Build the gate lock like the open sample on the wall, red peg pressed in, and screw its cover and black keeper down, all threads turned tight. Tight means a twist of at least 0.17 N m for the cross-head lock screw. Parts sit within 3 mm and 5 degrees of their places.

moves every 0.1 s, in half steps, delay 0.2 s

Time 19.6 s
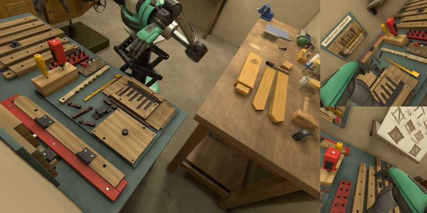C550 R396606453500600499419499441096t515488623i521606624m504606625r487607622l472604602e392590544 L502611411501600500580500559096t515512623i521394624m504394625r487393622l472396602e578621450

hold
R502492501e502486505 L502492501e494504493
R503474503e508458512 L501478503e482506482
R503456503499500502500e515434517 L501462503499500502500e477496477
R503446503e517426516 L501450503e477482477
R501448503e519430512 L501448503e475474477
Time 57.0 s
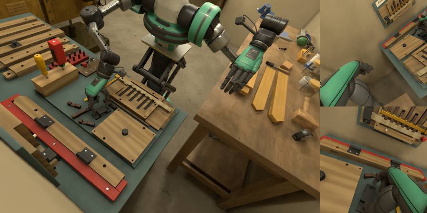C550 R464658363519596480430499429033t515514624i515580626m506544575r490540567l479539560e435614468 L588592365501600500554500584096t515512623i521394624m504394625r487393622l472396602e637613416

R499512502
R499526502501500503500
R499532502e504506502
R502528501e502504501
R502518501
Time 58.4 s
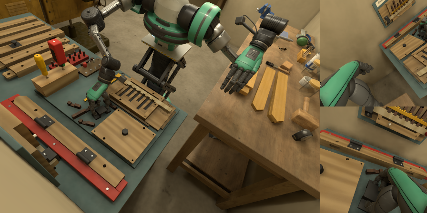C550 R464665363518597481430499429027t515518624i515576626m506544574r490540567l479539560e436616468 L588592365501600500554500584096t515512623i521394624m504394625r487393622l472396602e637613416

Ri500494500
Rt500505499i500494499m500500499r500500499l500500499
Rt501511498i502488497m500500497r500500497l501500497
Rt501517496i502483495
Ri502484496m500500497r500500497l501500497
Rt501518496i502483496m500500497r500500497
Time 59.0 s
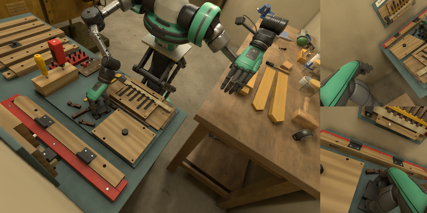C550 R464666363518597481430499429022t515520624i515572625m506544572r490540564l479539557e436616468 L588593365501600500554500584096t515512623i521394624m504394625r487393622l472396602e637613416

Rm500500497r500500497l500500498
Rm500500497r500500497l500500498
hold
Rm500500497r500501497l500501498
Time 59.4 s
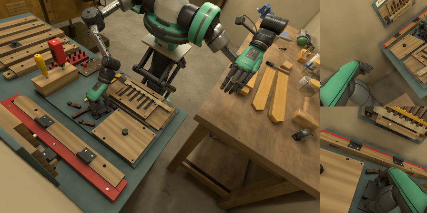C550 R464666363518597481430499429022t515520624i515572625m506544568r490540560l479539555e436616468 L588592365501600500554500584096t515512623i521394624m504394625r487393622l472396602e637613416

R500492500
R500482500m500500497r500501498l500501498
R500472500
R500470500m500501498r500501498l500501498
R499466502
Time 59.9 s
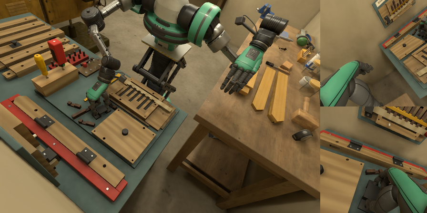C550 R464663363518597481430499429022t515520624i515572625m506544564r490541558l478541552e435615468 L587593365501600500554500584096t515512623i521394624m504394625r487393622l472396602e637613416

R499468502
R500478500t502518496r499502500
hold
hold
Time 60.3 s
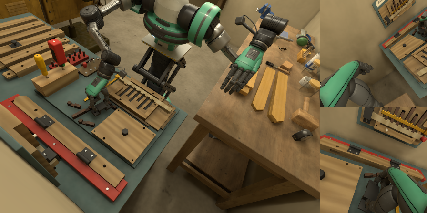C550 R464657363518597481430499429023t515520624i515572625m506545563r490542556l478541551e435613468 L588592365501600500554500584096t515512623i521394624m504394625r487393622l472396602e637613416

hold
R520488504500498500500
R543478507500496500500
R567470511499496497500e511492483
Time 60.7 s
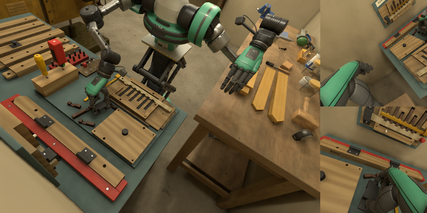C550 R464657363518597481430499429023t515521624i515572625m506545563r490543556l478542551e435613467 L587593365501600500554500584096t515512623i521394624m504394625r487393622l472396602e637613416

R583470515501494498500e517492479
R590476518500494500500e523496475
R594484518500494500500e529502473
R594492518500494500500e533506473
